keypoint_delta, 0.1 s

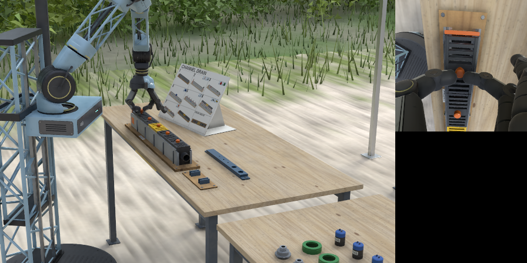R -268 822 2993, -2 100 3, 92 1 39, 9, tips 0 -19 158, 30 95 176, 0 13 160, -30 103 174. Base. Camera 925, 0 30 96, 100 0 0

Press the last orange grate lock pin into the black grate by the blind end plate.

R500504500509499504492499497t500504498i500500500m500492496r500505497 B500500500
